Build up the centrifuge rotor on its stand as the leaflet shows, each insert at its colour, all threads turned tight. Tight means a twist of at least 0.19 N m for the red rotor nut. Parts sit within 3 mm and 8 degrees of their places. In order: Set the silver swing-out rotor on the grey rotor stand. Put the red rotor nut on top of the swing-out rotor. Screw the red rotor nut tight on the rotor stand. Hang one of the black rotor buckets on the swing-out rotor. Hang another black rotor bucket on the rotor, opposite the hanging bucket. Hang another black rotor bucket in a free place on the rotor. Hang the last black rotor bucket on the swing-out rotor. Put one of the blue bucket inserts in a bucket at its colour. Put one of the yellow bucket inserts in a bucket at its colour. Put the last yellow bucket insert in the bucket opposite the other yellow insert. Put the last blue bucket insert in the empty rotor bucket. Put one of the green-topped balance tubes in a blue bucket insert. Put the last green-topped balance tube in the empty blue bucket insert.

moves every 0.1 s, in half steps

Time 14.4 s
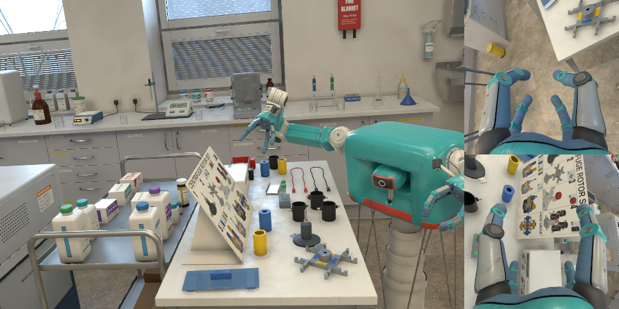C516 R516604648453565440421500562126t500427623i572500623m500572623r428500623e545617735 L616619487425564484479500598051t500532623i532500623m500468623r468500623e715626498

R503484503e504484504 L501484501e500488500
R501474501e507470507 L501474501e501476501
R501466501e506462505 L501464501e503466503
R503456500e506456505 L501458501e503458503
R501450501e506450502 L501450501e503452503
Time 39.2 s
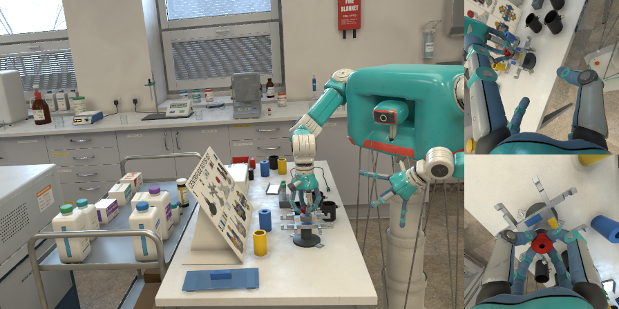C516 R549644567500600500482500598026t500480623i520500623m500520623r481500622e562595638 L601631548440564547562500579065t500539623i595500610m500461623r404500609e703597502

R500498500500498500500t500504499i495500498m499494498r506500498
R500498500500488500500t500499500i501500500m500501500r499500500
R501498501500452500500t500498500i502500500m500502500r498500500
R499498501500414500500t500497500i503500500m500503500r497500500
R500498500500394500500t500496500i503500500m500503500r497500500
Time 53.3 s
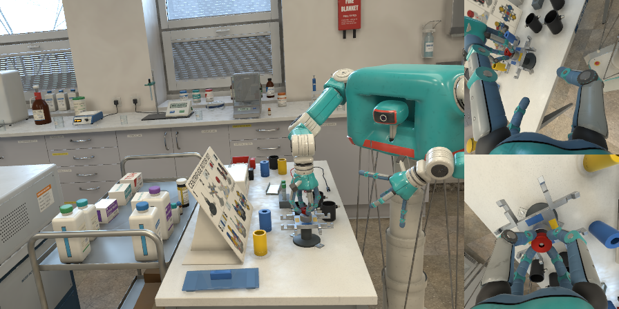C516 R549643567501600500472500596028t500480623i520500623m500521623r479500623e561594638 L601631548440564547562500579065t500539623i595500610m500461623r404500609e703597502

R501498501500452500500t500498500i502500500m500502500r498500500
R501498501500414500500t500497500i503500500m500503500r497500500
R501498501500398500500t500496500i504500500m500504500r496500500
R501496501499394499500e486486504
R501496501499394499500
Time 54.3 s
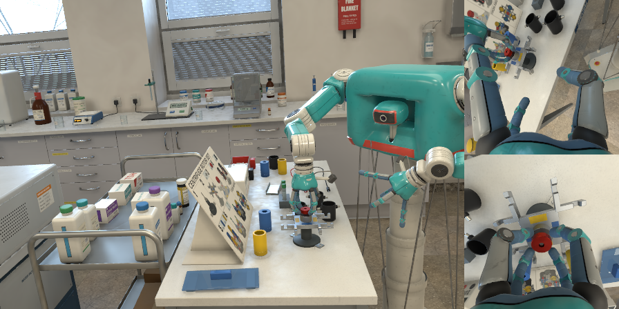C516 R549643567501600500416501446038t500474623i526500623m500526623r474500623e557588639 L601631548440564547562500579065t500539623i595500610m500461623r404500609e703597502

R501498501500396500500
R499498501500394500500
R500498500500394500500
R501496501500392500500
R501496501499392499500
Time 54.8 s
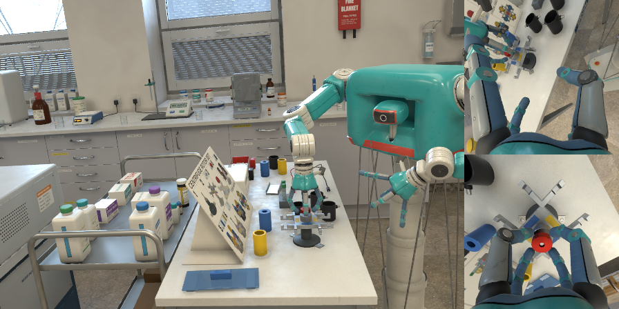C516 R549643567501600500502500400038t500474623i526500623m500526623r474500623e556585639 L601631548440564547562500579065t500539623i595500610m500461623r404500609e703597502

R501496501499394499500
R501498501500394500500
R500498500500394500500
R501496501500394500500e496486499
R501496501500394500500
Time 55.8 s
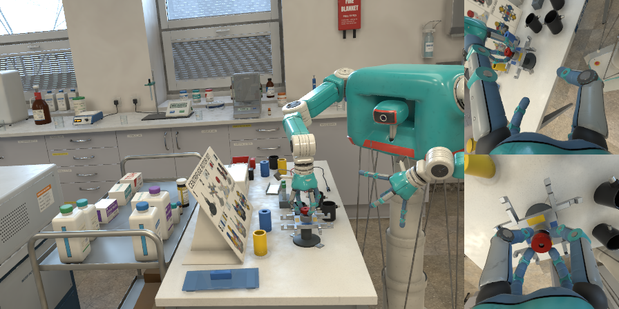C516 R549643567501600501589499546038t500474623i526500623m500526623r474500623e554581638 L601631548440564547562500579065t500539623i595500610m500461623r404500609e703597502

R500496500499394499500t500504500i496500500m500496500r505500500e496488499
R501498501500392500500t500505500i495500500m500495500r506500500
R501498501499400501500t500505500m500495500
R503496500500438500500t500505500i495500500m500495500r506500500
R501496501500480500500t500501500i495500500m500499500r501500500
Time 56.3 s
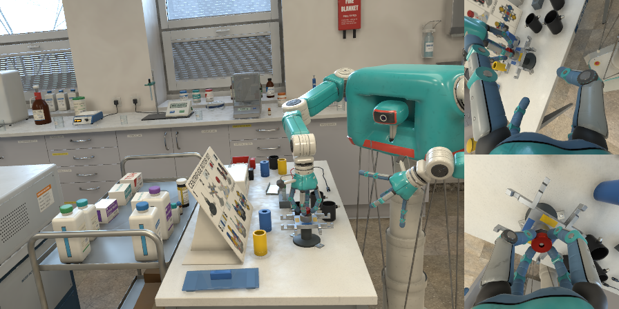C516 R549643567501600501531499595029t500479624i521500624m500522624r478500624e554579638 L601631548440564547562500579065t500539623i595500610m500461623r404500609e703597502

Rt500501499i499500499m500498499r503500498
Rt500507497i491500496m500489496r511500495
R501498501500508500500t500512494i485500492m500483492r518500491
R501496501500544500500i485500493r517500492
R501496501500584500500
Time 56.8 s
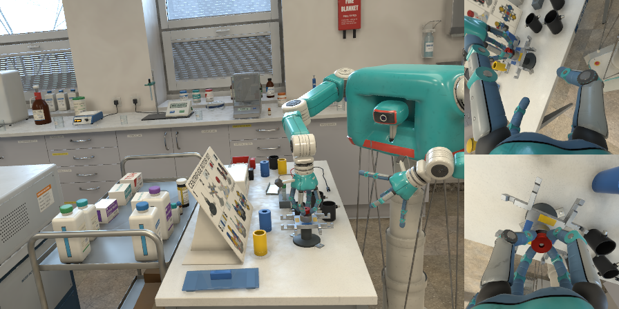C516 R549644567501600500544499590027t500480623i520500623m500520623r479500623e554579638 L601631548440564547562500579065t500539623i595500610m500461623r404500609e703597502

R501496501499604501500t500510496r516500493
R501496501499608501500e500502500
R501496501500608500500
R501496501500606500500
R501496501500608500500
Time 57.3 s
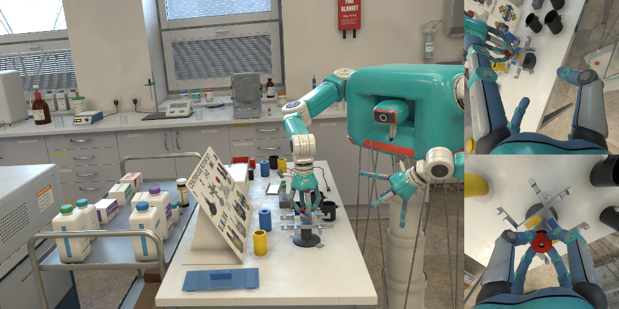C516 R549644567501600500600499500027t500480623i520500623m500520623r479500623e554581639 L601631548440564547562500579065t500539623i595500610m500461623r404500609e703597502

R500496500500608500500
R500496500499606501500
R501496501500606503500e500502500
R500496500500608500500t500512495i484500493m500482492r518500492
R500496500500608500500t500510495i486500494m500485493r516500493
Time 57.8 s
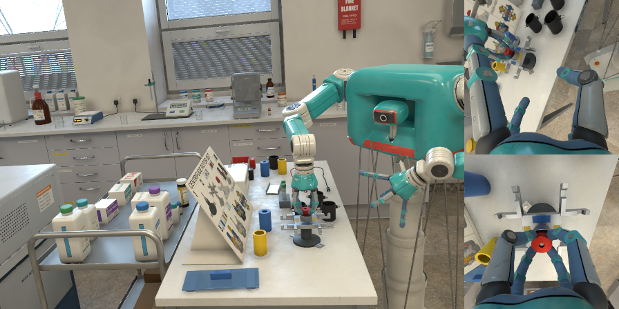C516 R549644567501600500553500415026t500480623i520500623m500520623r480500623e555583639 L601631548440564547562500579065t500539623i595500610m500461623r404500609e703597502

R500496500500608500500t500511495i484500493m500484493r516500493
R501496501499606501500t500513494i482500491m500482491r518500491
R501498501499606501500t500514493i480500490m500480490r520500490
R500496500500608500500t500515493i479500489m500479489r521500489e504506498
R500496500500608500500
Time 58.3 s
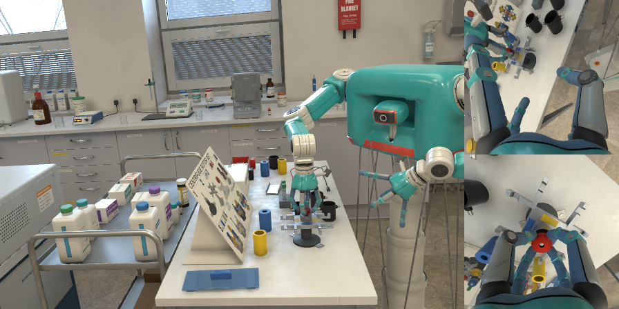C516 R549644567501600500455501410026t500480623i520500623m500520623r480500623e556586639 L601631548440564547562500579065t500539623i595500610m500461623r404500609e703597502

R500496500500606500500
R500496500500606500500
R501498501500608503500
R501496501500608503500e503506500
R501496501500608500500
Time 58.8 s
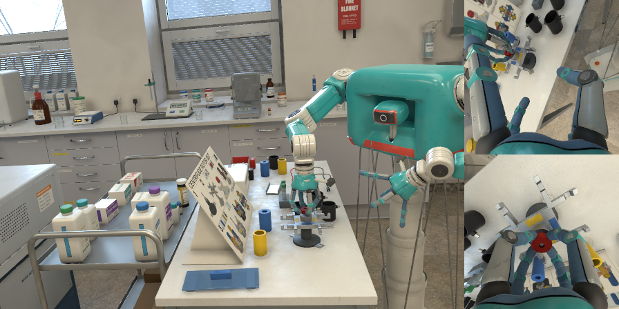C516 R549644567500600501400501491026t500481623i520500623m500520623r480500623e558589639 L601631548440564547562500579065t500539623i595500610m500461623r404500609e703597502

R501498501500606500500
R501496501499606501500
R501496501499606501500
R501498501500608500500
R501498501500608500500e507508498
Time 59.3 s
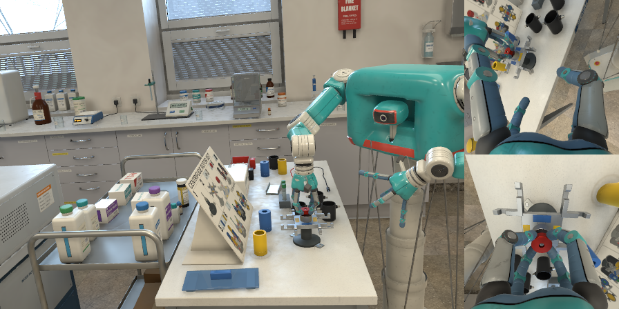C516 R549644567501600500440501580026t500481623i520500623m500520623r480500623e560592638 L601631548440564547562500579065t500539623i595500610m500461623r404500609e703597502

R501496501501600501500
R501496501501562501500
hold
hold
hold
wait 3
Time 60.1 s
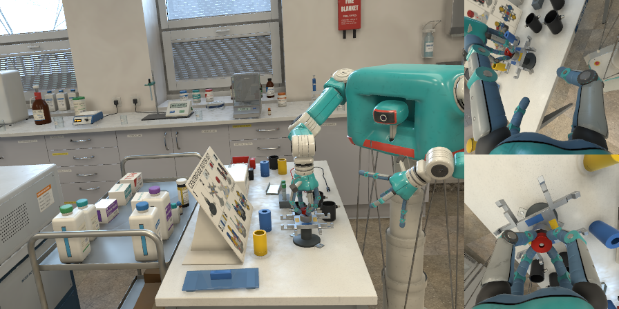C516 R549644567501600500474500596026t500481623i520500623m500520623r480500623e561593638 L601631548440564547562500579065t500539623i595500610m500461623r404500609e703597502

R503496503
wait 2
R503496503500498500500t500508497i489500496m500489496r511500496
R503496503500490500500t500501500i499500500m500499500r501500500
R503496503500454500500t500499500i501500500m500501500r499500500
R501496501500414500500t500497500i502500500m500502500r497500500
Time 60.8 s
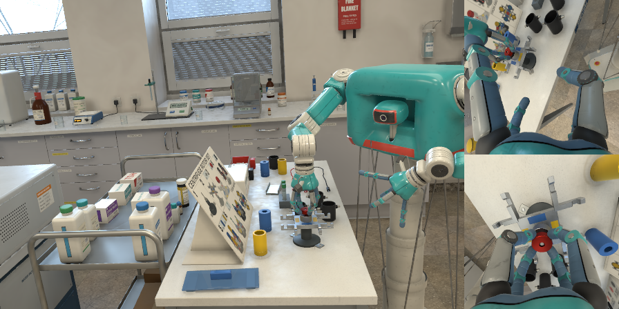C516 R550644567501600500451500587029t500479624i522500623m500521623r479500623e561593638 L601631548440564547562500579065t500539623i595500610m500461623r404500609e703597502

R501496501499396499500t500496499i503500499m500504499r496500499
R500498503499394499500i503500499m500504499r496500499
R500498500500394500500r497500500
R500496500500392500500t500498500i502500500m500502500e490482496
R501496501501394499500
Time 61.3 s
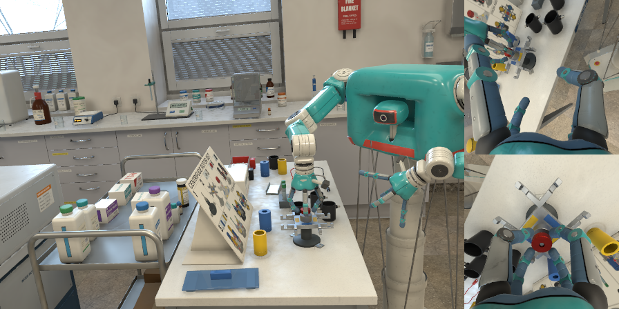C516 R549643567501600500400501504038t500475623i525500623m500526623r475500623e558590639 L601631548440564547562500579065t500539623i595500610m500461623r404500609e703597502

R500498503500394500500r499500500
R500498500500394500500
R503496500501394499500
R501496501501394499500
R500496500499392499500
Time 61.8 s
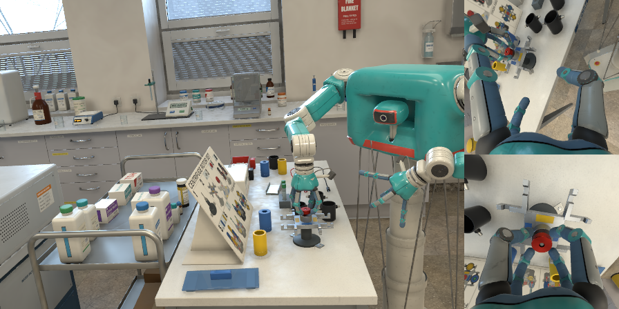C516 R549643567501600501444501417038t500474623i525500623m500526623r474500623e557587639 L601631548440564547562500579065t500539623i595500610m500461623r404500609e703597502

R500498500499392499500e493486502
R501498501500394500500
R501498501500394500500
R501496501500394500500
R501496501500394500500
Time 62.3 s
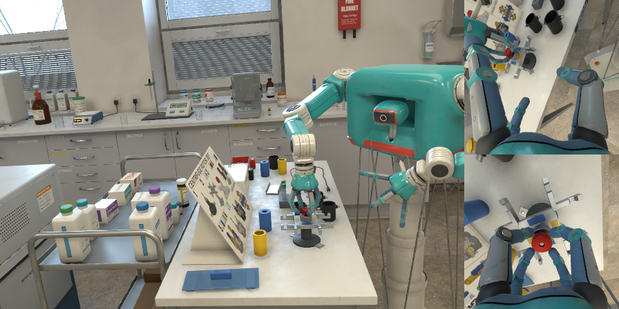C516 R549643567500600500541500409038t500474623i525500623m500526623r474500623e555584639 L601631548440564547562500579065t500539623i595500610m500461623r404500609e703597502

R501498501501394499500
R501498501501394499500
R501496501500394500500
R500496500500394500500e496484502
R500496500499394499500
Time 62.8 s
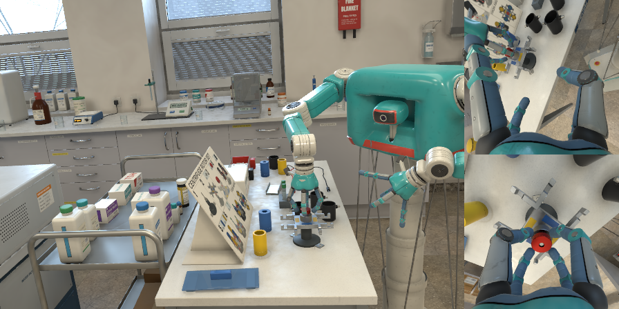C516 R549643567500600501599500486038t500474623i525500623m500526623r474500623e555581638 L601631548440564547562500579065t500539623i595500610m500461623r404500609e703597502

R501498501500392500500
R501498501500394500500
R501496501500394500500
R501496501500394500500t500504500i497500500m500497500r504500500
R501498501500392500500i496500500
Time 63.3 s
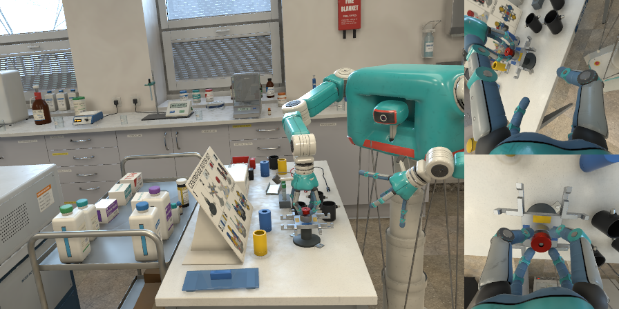C516 R549643567500600500571500570037t500475623i525500623m500525623r475500623e554580639 L601631548440564547562500579065t500539623i595500610m500461623r404500609e703597502

R501498501500400500500t500504500m500496500r505500500
R501498501500438500500t500504500i496500500m500496500r505500500
Rt500504500i496500500r502500500
Rt500499500m500496501r499500500
R501498501500500500500t500504498i496500498m500495498r507500497
Rt500510495i488500494m500488494r516500493
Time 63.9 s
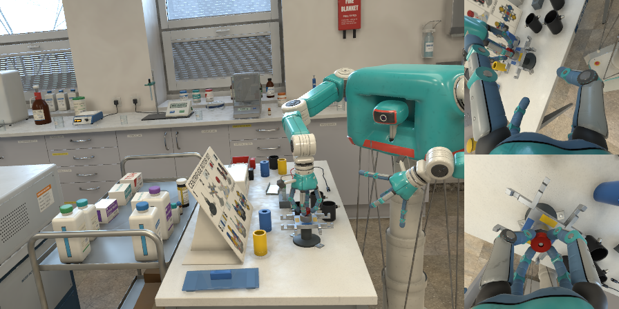C516 R549644567500600500531500595028t500479623i520500623m500520623r478500623e554580639 L601631548440564547562500579065t500539623i595500610m500461623r404500609e703597502

R501498501500506500500t500512495i487500494m500486493r518500492
R501496501500544500500r516500493e500498497
R501496501500582500500t500510496
R501496501499598499500
R501496501499602499500
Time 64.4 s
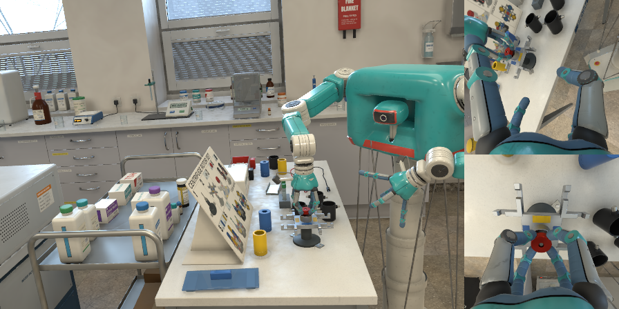C516 R549644567501600500580499560027t500480623i520500622m500520622r479500623e554580639 L601631548440564547562500579065t500539623i595500610m500461623r404500609e703597502

R501496501500602500500
R501496501500602503500e500500500
R500496500499602501500
R500496500500602500500i486500494m500486494r516500493
R501496501500602500500
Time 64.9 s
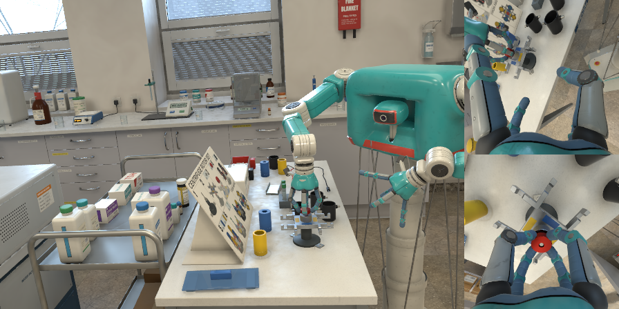C516 R549644567500600500595500468027t500480623i520500622m500520623r480500623e554582639 L601631548440564547562500579065t500539623i595500610m500461623r404500609e703597502

R501496501499604501500t500512495i484500493m499483492r518500492
R501496501499602501500
R500496500500602500500e504504501
R500498500499602499500r518500491
R501498501499602501500
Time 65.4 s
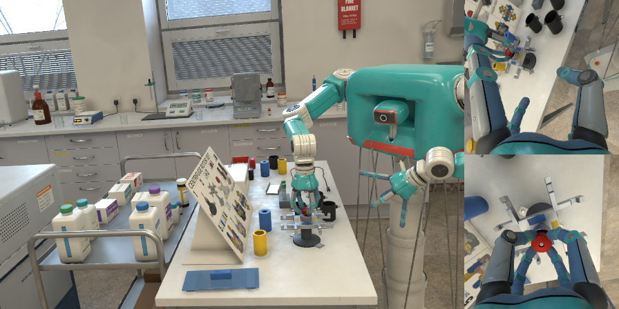C516 R549644567500600500527500404026t500480623i520500622m500520622r480500623e555584639 L601631548440564547562500579065t500539623i595500610m500461623r404500609e703597502

R500496503499602501500t500512494i483500492m499483491r519500491
R501496501500602500500
R501498501500602500500t500513494i482500491m499482490r520500490e504504501
R500498503499604501500t500514493i481500490m499481490r521500489
R500496503499602501500
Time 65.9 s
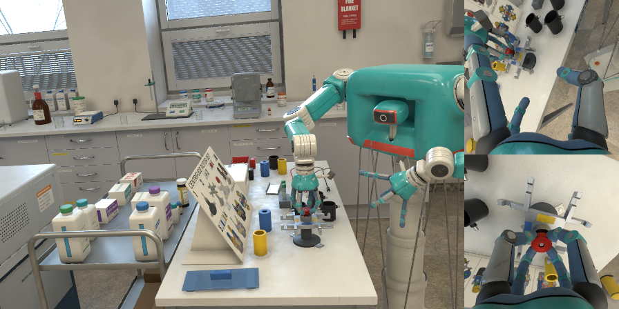C516 R549644567499600500443500418026t500480623i520500622m500520622r480500623e556586639 L601631548440564547562500579065t500539623i595500610m500461623r404500609e703597502

R501496501500602500500
R501498501500602500500t500513493
R500498503499596501500
R501496501499560501500
hold
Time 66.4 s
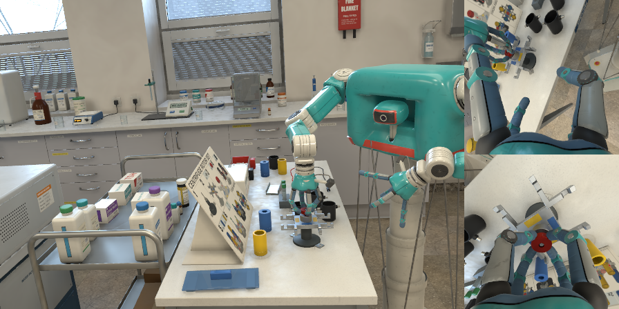C516 R549644567500600501401500488026t500480622i519500622m500520622r480500623e558590639 L601631548440564547562500579065t500539623i595500610m500461623r404500609e703597502

Rt500511495i484500493m499484492r517500492
R501496501500500500500
R500496503500502500500
R501496501500510500500i484500492
R501498501499520501500
R501498501499524501500t500512494i483500491m499483491r518500490
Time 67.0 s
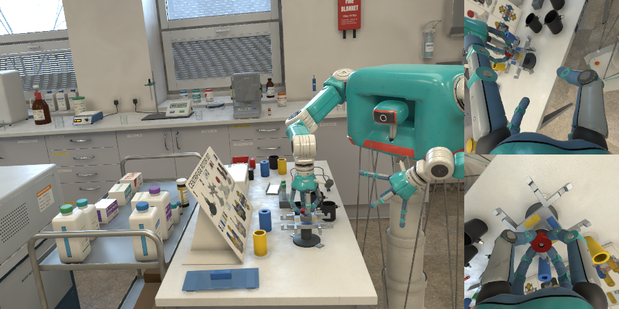C516 R549644567499600500400499496026t500480623i520500622m500520622r480500623e558590639 L601631548440564547562500579065t500539623i595500610m500461623r404500609e703597502

R501496501500524500500e499498501
R501496501500524500500t500513494i481500491m499481490r520500490
R501496501500524500500
R501496501500524500500
R501496501500524500500i481500490
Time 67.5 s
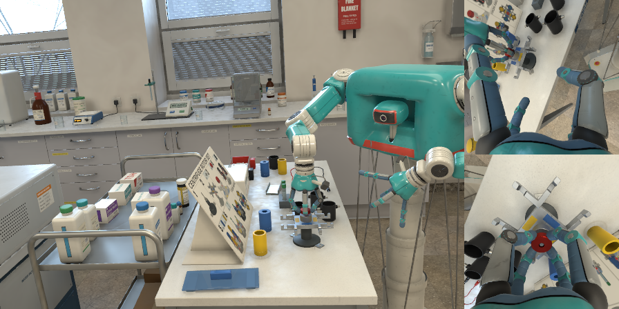C516 R549644567500600501402500519026t500480622i520500622m500520622r480500623e558590639 L601631548440564547562500579065t500539623i595500610m500461623r404500609e703597502

R501496501499518501500
R501496501499512501500
R501496501500510500500
R501496501500510500500
R501496501500510500500
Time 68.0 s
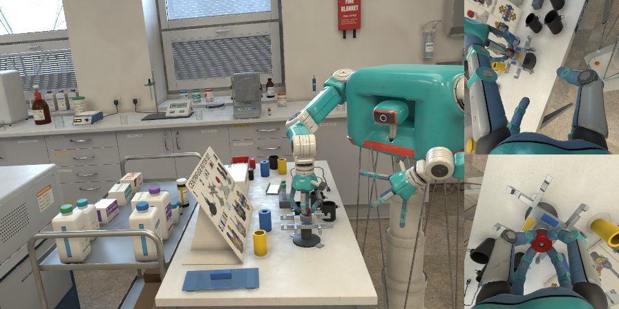C516 R549644567500600500405500531026t500481622i520500622m500520622r481500622e559591639 L601631548440564547562500579065t500539623i595500610m500461623r404500609e703597502

R501496501500508500500
R501496501500508500500
R501496501500510500500
R501496501500510500500
R501496501500510500500
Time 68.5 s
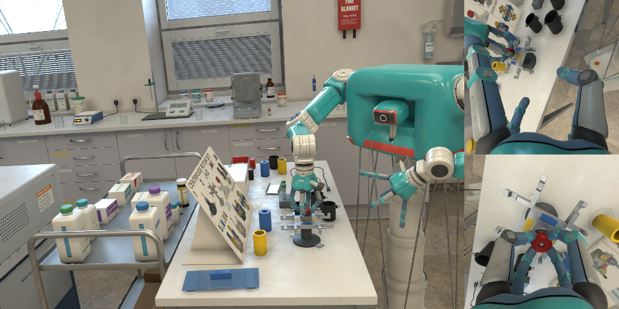C516 R549644567500600500407500538025t500481622i520500622m500519622r481500622e559591639 L601631548440564547562500579065t500539623i595500610m500461623r404500609e703597502

R501496501500510500500
R501496501500500500500
hold
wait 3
Ri484499492r514499495
Rt500507498i490499497m500487495r505499498
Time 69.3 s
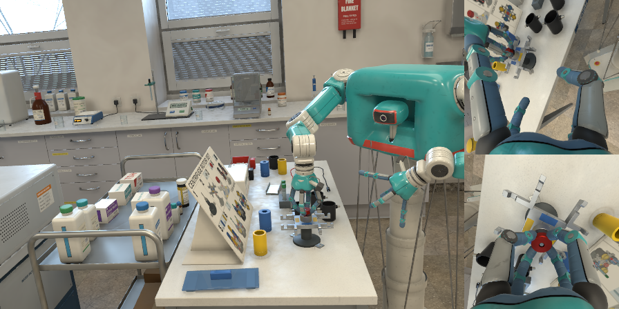C516 R549644567500600500408500539026t500480622i520500622m500519622r480500623e559591639 L601631548440564547562500579065t500539623i595500610m500461623r404500609e703597502

Rt500489505i517500505m500507504r486500505
Rt500466506i552500501m500533506r455500503
R501498501500500500500t500455502i570500489m500547502r435500492
Rt500466498i558500482m500541498r440500482
Rt500478494m500527494r463500482
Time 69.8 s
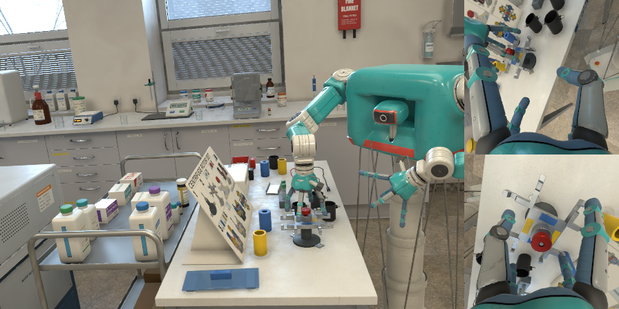C516 R549644567500600500408500539114t500436627i587500616m500564626r416500618e559591639 L601631548440564547562500579065t500539623i595500610m500461623r404500609e703597502

Rt500487496i513500490m500513496
Rt500492497i506500495r492500494
hold
R501496501t500500499
R501492501t500501500
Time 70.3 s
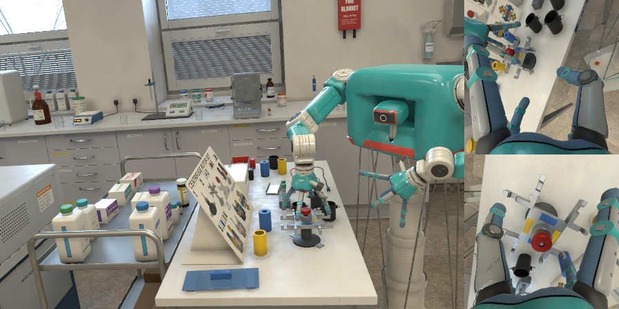C516 R549644567500600500408500539126t500427623i596500609m500572623r405500609e559591639 L601631548440564547562500579065t500539623i595500610m500461623r404500609e703597502

R500486503r499500499
R499480507499502501500t500503501m500498500
R494478519497506503500t500512500m500490500
R487478536496510504500t500512500m500489500
R477482559493514507500t500510499m500490499
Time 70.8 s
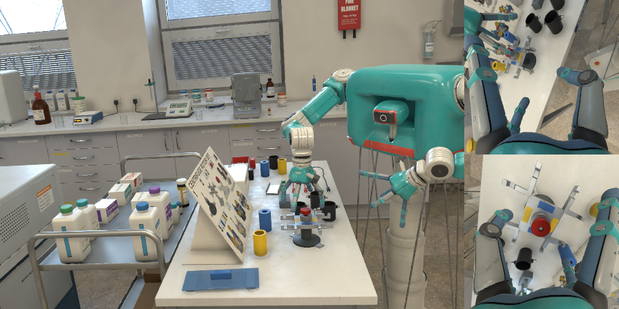C516 R547639573497600498410498544110t500439623i596500609m500562624r405500610e555592644 L601631548440564547562500579065t500539623i595500610m500461623r404500609e703597502

R469486577491520510500t500507499m500490499
R463490590489524512500t500506500m500490500
R462490594489524512500t500505500m500488500
R463490596489524512500t500505500m500488500e471518602
R463490596489524512500t500507500m500489500
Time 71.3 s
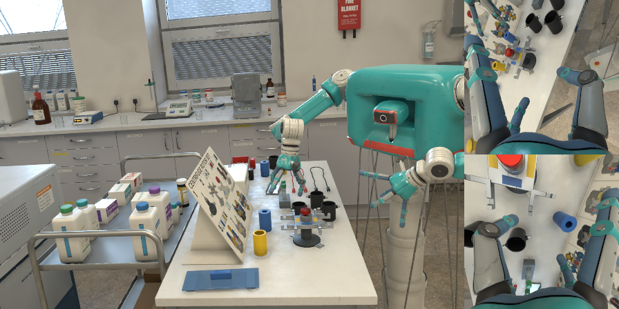C516 R536636598484598490423494563085t500448623i596500609m500546623r405500610e545600671 L601631548440564547562500579065t500539623i595500610m500461623r404500609e703597502

R462490594489524512500t500508500m500495500
R462490594489524512500t500508500m500495500
R460492596489526512500t500508500
R462492594491526513500t500500501
R462490594491524513500t500503500i499500501m500490499r500500499e510494600
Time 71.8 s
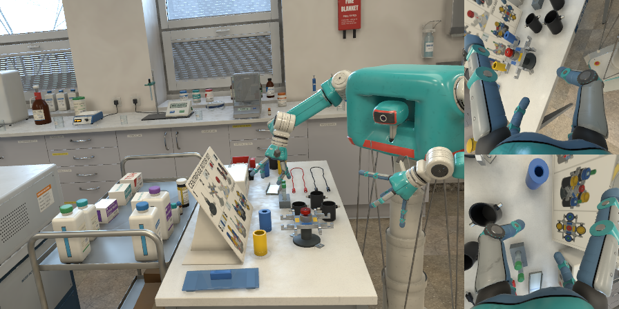C516 R525634624469594486441493581070t500456624i596500609m500540623r405500610e545603699 L601631548440564547562500579065t500539623i595500610m500461623r404500609e703597502

R460490596488524513500t500501500i501500500m500499500r499500499e516488602
R460492596488526513500t500508499i499500501m500492499r499500499
R462492594489524512500t500503500i500500499m500503500r497500497
R462490594491524513500
R462492594491524513500i502500498
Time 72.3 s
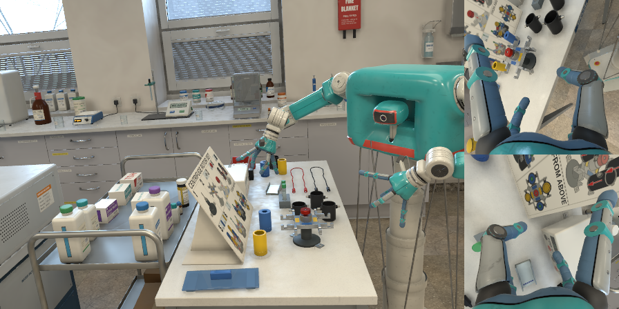C516 R514632651454588485462496593062t500461623i594500611m500537623r406500611e552600726 L601631548440564547562500579065t500539623i595500610m500461623r404500609e703597502

R464492586489522512500m500503500r498500498e537474576
R469492574491520510500e532474563
R479494554493516507500e524482543
R488496532496510504500i503500497r498500498
R494496516
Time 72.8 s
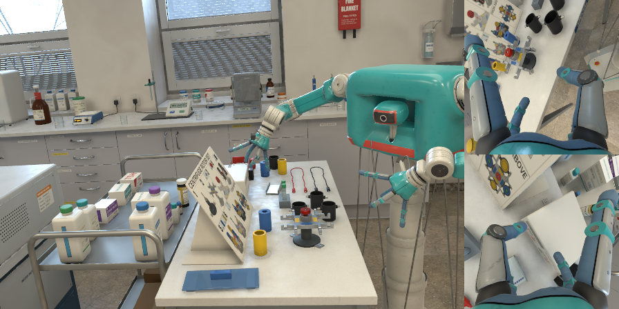C516 R507631666446583487476500597064t500461623i594500610m500539623r408500612e560594741 L601631548440564547562500579065t500539623i595500610m500461623r404500609e703598502

Rr498500498
Rr498500498
Rr498500498
Rr498500498
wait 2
Rr496500497
hold
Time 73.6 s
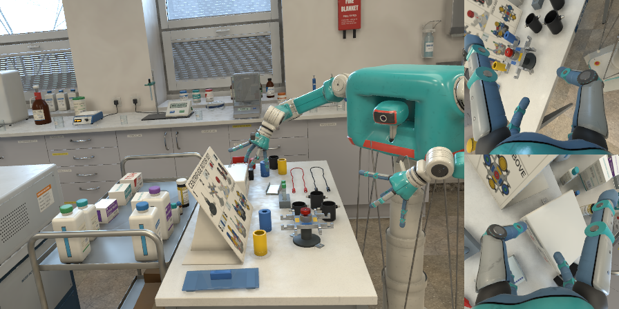C516 R507631666446583487476500597064t500461623i594500610m500539623r409500613e560594741 L601631548440564547562500579065t500539623i595500610m500461623r404500609e703597502

R500498500
R500500500r497500497
Rr497500497
Rr497500497
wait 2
B500500492
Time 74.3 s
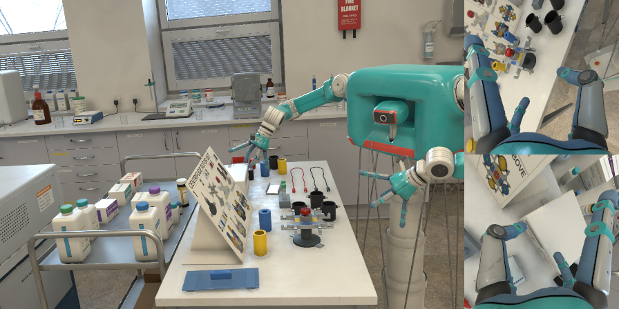C516 R507632666446583487476500597064t500461623i594500610m500539623r407500611e560594741 L601631548440564547562500579065t500539623i595500610m500461623r404500609e703597502

B500500476
R500496503 B500500457
R502498504 L500498503 B500499447
B500497444
L497498500 B500496450
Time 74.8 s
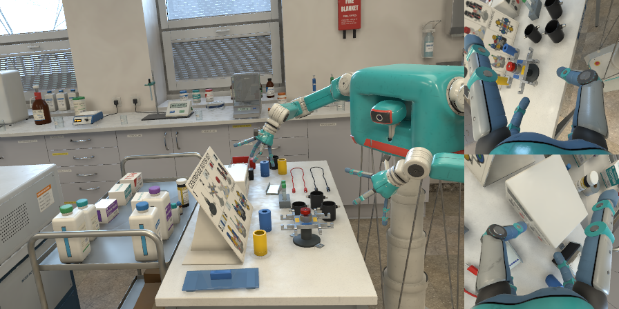C516 R514632687444583495491500600064t500461623i594500610m500539623r407500611e577594753 L589631556447564555572500569065t500539623i595500610m500461623r404500609e683598496

R500496500 B500495464
B500494484
R500498497 L503498497
hold
hold
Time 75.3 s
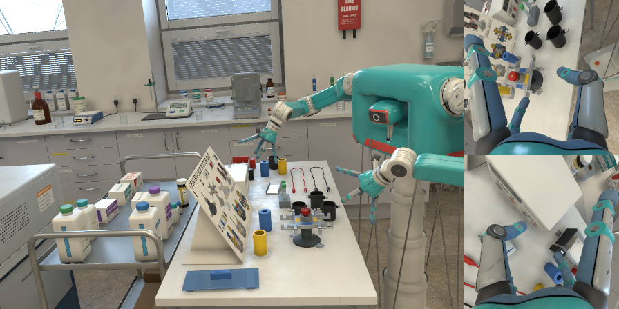C516 R517632695444583498497500600064t500461623i594500610m500539623r407500611e585594757 L584631560451564559577500564065t500539623i595500610m500461623r404500609e674597494

hold
hold
hold
L501498501
hold
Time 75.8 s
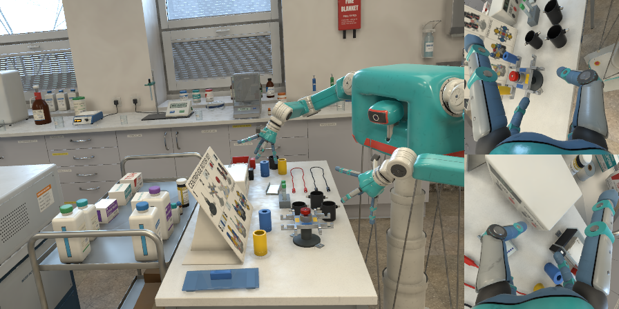C516 R517631695444583498497500600064t500461623i594500610m500539623r407500611e585594757 L584631559451564559577500564065t500539623i595500610m500461623r404500609e674597493

hold
R505500510 L499500513499500499500 B500500500
R511502523 L496502529497500497500
R517506544 L490504550496500496500
R528508565 L490508574493502493500
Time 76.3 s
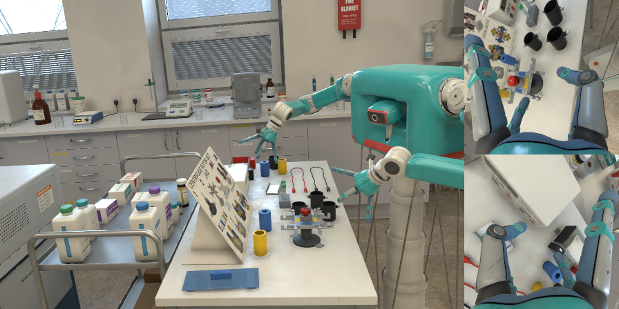C516 R518633700444583499497500600064t500461623i594500610m500539623r407500611e589592761 L582632565452566557577500564065t500539623i595500610m500461623r404500609e669601495

R537508581 L490508593488502492500
R538510590 L483508603487502491500
R539510594 L481506606490500491500
R541506595500502500500 L483504606490500491500
R542504597 L485504607487502491500
